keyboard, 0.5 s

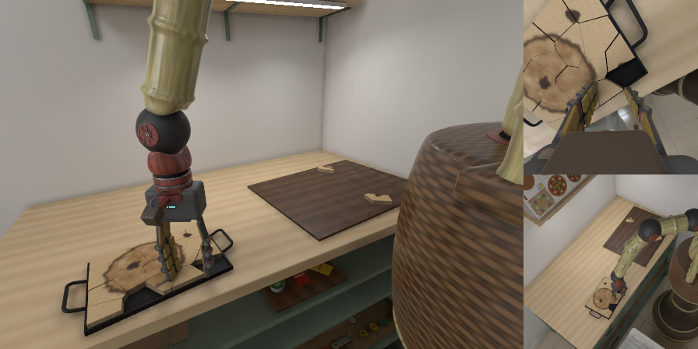R -162 347 399, 0 100 0, 100 0 -6, 59. Base. Camera 385, -2 36 93, 100 5 0

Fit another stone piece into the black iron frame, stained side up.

> d12 r20 w7
